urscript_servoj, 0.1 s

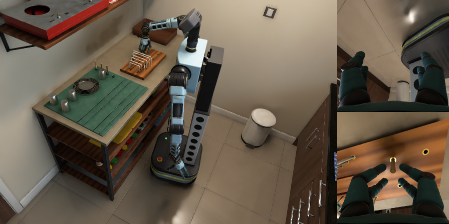R joints 91 73 -107 85 -89 73 -51, 468 -459 922, 0 -1 -100, -45 -89 0, 26, tips 18 -21 130, 19 21 131, -19 20 131, -19 -19 131. L joints -12 32 -76 42 -121 16 -22, -63 328 481, -31 -5 -95, 70 -68 -19, 112, tips 19 66 131, 19 -66 131, -19 -66 131, -19 66 131. Torso joints 747. Base. Camera -40 1350 2128, 9 -69 -72, -97 -22 10
servoj([1.5797, 1.2779, -1.8667, 1.4914, -1.5525, 1.2815, -0.8938]) # right
rq_move(196) # right
set_thumb([0.018, -0.021, 0.130]) # right
set_index([0.019, 0.021, 0.131]) # right
set_middle([-0.019, 0.020, 0.131]) # right
set_ring([-0.019, -0.019, 0.131]) # right
servoj([-0.2094, 0.5651, -1.3329, 0.7366, -2.1196, 0.2865, -0.3792]) # left
rq_move(0) # left
set_thumb([0.019, 0.066, 0.131]) # left
set_index([0.019, -0.066, 0.131]) # left
set_middle([-0.019, -0.066, 0.131]) # left
set_ring([-0.019, 0.066, 0.131]) # left
set_torso([0.747])
set_base([0.000, 0.000, 0.0000])

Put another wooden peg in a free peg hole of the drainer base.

rq_move(198) # right
set_thumb([0.018, -0.020, 0.130]) # right
set_middle([-0.019, 0.021, 0.131]) # right
set_ring([-0.019, -0.021, 0.131]) # right
set_base([0.000, 0.000, -0.0001])
